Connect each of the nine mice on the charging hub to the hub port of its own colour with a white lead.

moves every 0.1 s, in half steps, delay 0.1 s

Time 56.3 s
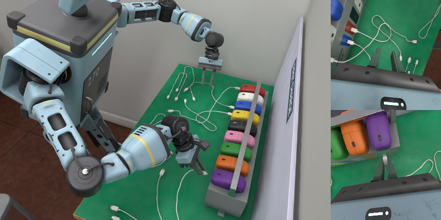C542 R539698387548586481463500407011e452654350 L552695509485587453405500531030e504630584

L450514489500540500500
L449516487499540501500
L452518487499538501500
L453518486499538501500
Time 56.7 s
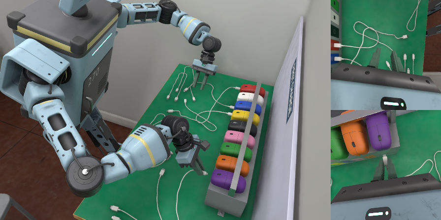C542 R539697387548586481463500407011e452654350 L542698506472587459418500557030e505633582

L452520487500538503500e509506484
L453520486500538503500e511504483
L454522487499538501500e511508480
L454524487499540501500
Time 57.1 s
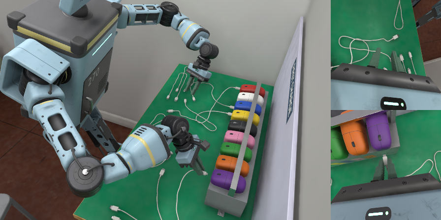C542 R539697387548586481463500407011e452654350 L531702503460586468438500578030e507635579

L457524487500538500500
L460528487501538501500
L461528488500538503500
L464528488500538503500
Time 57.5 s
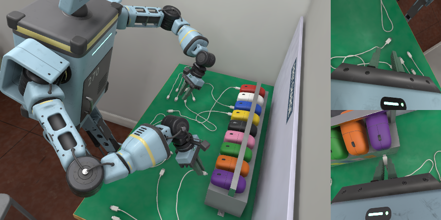C542 R539697387548586481463500407011e452654350 L523708501452585481463500593030e509638573

L464534488499538501500
L464540488500538500500e512516464
L467546488500532500500e510518466
L474548489501524501500e508522469
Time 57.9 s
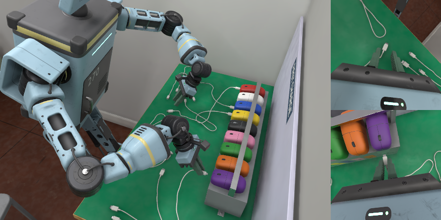C542 R539697387548586481463500407011e452653350 L515716498448585494489500599030e512642566

L484542496501512501500e502522480
L494528497500504500500e498514490
L499514499
hold
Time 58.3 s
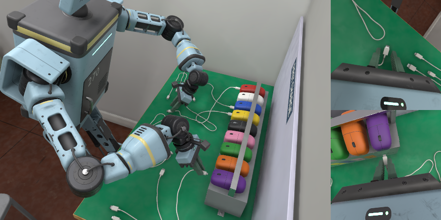C542 R539697387548586481463500407011e452653350 L513723497447585497495500600030e512645563

hold
hold
R506500500500502500500
R510502498
R511502497
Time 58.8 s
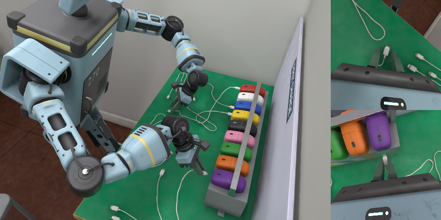C542 R540698387548586481462500408011e453654351 L513723497447585497495500600030e512645563

R511500497
R511500497
R513500495
R513500493
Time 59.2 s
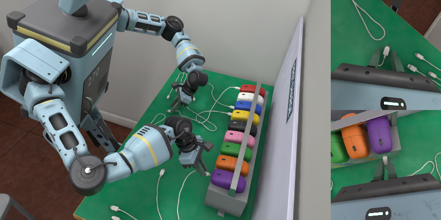C542 R542698386548586481462500408011e454654352 L513723497447585497495500600030e512645563

R514498494
R515498492
R520500491
R521500490
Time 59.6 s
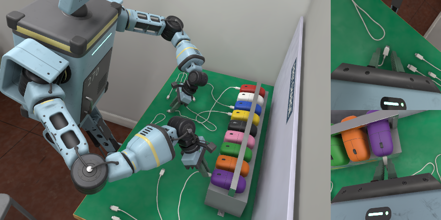C542 R544698385547586481462500407011e455653353 L512723497447585497495500600030e512645563

R524500489
R525500488
R521498490
R508498494
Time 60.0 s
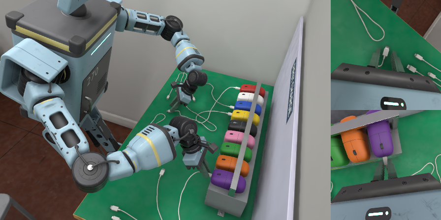C542 R544698385545587481462500407011e456653353 L512722498447585497495500600030e512645563

R494498500
R493498502
hold
hold
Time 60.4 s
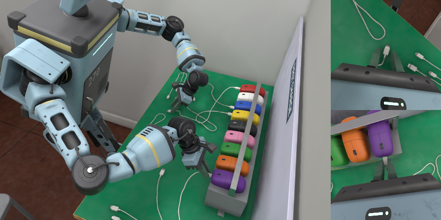C542 R544698385548586481462500408011e454654352 L513723497447585497495500600030e512645563

L494504503500508494497
L490508502500516489500
L489510503500518489500
L490512502500514492500
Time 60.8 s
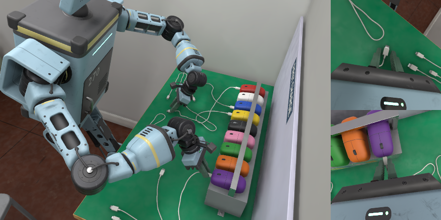C542 R544698385548586481462500407011e454654352 L512724498451587501502500600027e512645563

L493516502500508494500
L496518502
L499514501
L500510500
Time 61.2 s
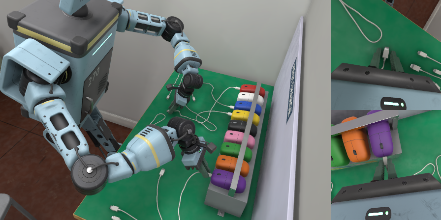C542 R544698385548585481462501407011e454654352 L511727498454589503507500600026e512646562

hold
L500508500501500499474
hold
hold
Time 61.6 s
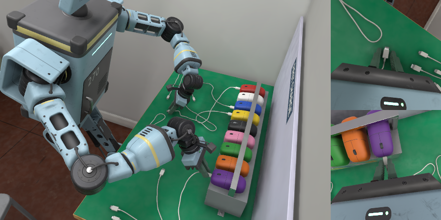C542 R544698385548585481462501407011e454654352 L511727497454589503507501600019e512646562

hold
R493496502499502501500
hold
hold
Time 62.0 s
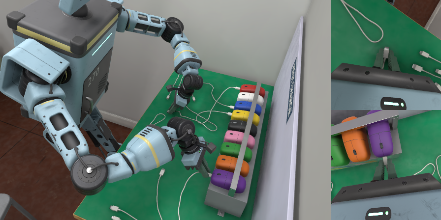C542 R544698385548585480462500408011e454654352 L511727497454589503507501600014e512647562

R499500501500500500500 L499508507
hold
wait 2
R500500500500500500500
hold
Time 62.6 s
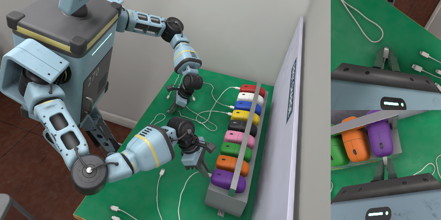C542 R544698385549585481462501408011e454654352 L511727497454589503507501600014e512647562

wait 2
R501500501500500500516 L499506507
L500496506503496500500
R499498501500500500515 L502484504501492501500
R489486506499500501500 L507472498499482501500
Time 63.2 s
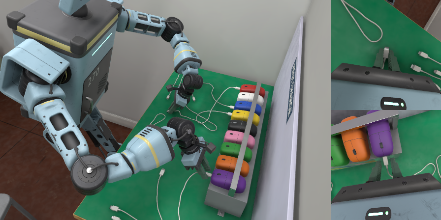C542 R544698385548585481462501408029e454654352 L511726498454589502504500600014e512646563

R478476512499496501500 L511468494499470501500
R471478522500484500500 L513472493500464503500
R467484529500472500500 L514478491500464503500
R467492535500466500500 L514482491499464501500
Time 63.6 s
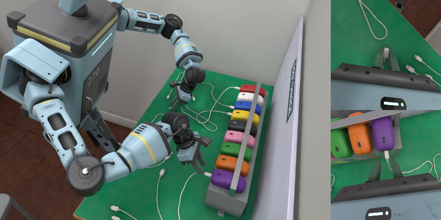C542 R538694390550585486472500404029e451653349 L514720496453588491480500598014e511644567

R467498535501464501500 L515484492499462501500
R467502538501462501500 L518484492497462503500e494490521
R467506538500462500500 L518484492497464503500
R466510539500464500500 L520486491499464501500
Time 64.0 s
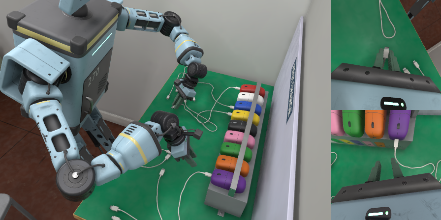C542 R531694398552585500500500400029e446652346 L517716495456587477454500589014e509642572

R464514543500464500500 L520488491499462501500
R464518543500464500500 L522486491499462501500
R464522543501462499500e484498491 L524488489497464503500
R464524543501462499500 L525488491497464503500
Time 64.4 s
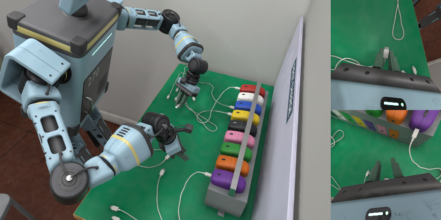C542 R523697407551585514527500404029e442652344 L522713493463586465431500573014e507642576

R466526542500464500500 L527490489499462501500
R466528542500464500500 L527488489497462500500e495490511
R469532539500462500500 L527490489497464500500
R468536536501462501500 L528490491497464500500
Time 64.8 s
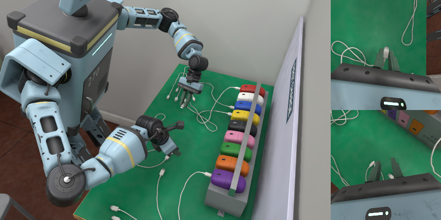C542 R516703416545585527552499415029e440653343 L528711490474585455414500551014e506640578

R471538533501464501500 L528494491497464500500
R475538529500464500500 L529492489497462500500
R480540527500464500500 L529492489497462500500
R481546523500470500500 L532494489497464500500
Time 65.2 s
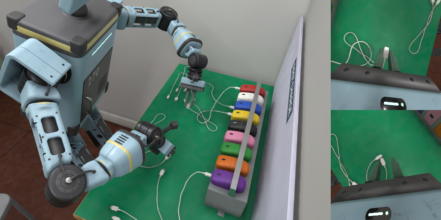C542 R510712422536585538573500432029e440655344 L534709488487584448403500525014e505640580

R485548516501476499500 L532494489497464500500e501492501
R490540510500486500500 L531496491497462500500e503490500
R496528504500494500500 L531494491497462500500
R499514501 L531496491497462500500
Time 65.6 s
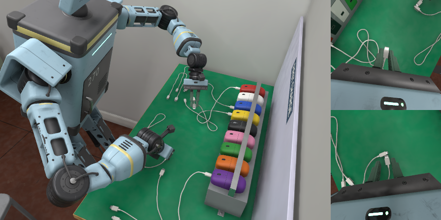C542 R508720425531585543581500441029e440658346 L541708486501583445400500498014e505639580

R500504500 L532498489497464500500
L532498489496464499500
L532498489497462497500
L531498491499462499500
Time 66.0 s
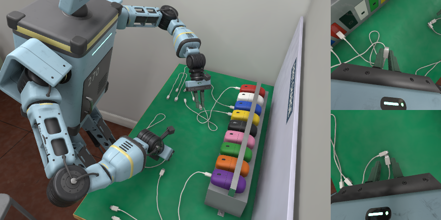C542 R508721425531585543581500441029e440659346 L548708484517582445404500471014e506639579

R500500500 L531500491497462500500
L531500493496462499500e507506487
L529502492497462497500
L531500491497462497500
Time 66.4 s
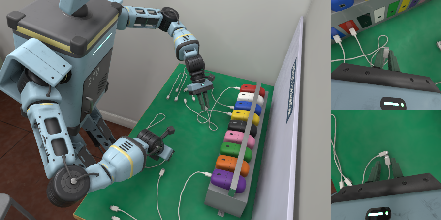C542 R508721425531585543581500441029e440659346 L554708482532581451416500446014e507641576

L529502492499462499500
L528504494499462499500
L528506494499462499500
L528506491497462497500
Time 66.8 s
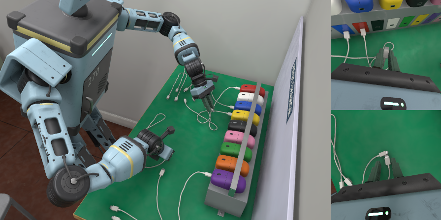C542 R508721425531585543581500441029e440659346 L560709480545580461434500425014e508646571

L531506491497462497500
L535514489499462499500
L542518487499466499500
L545530485500478497500e510516449
